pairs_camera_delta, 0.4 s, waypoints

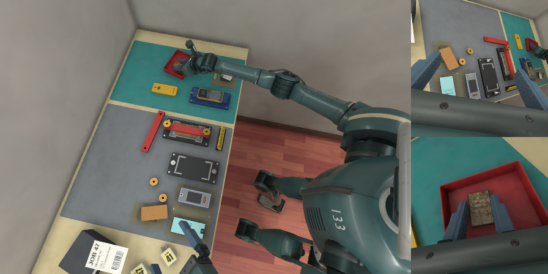R -123 -336 999, -67 -20 72, 56 -77 30, 33. L -79 247 475, -52 -39 76, 55 -83 -6, 110. Base. Camera 841, 2 -35 -94

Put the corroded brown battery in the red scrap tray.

R: position x=+0 y=+3 z=+8 rotation rx=+0.0 ry=-0.2 rz=-0.1 grip=-33 | L: position x=+0 y=+0 z=+0 | base forward=+0 left=+0 turn_left=+0.0
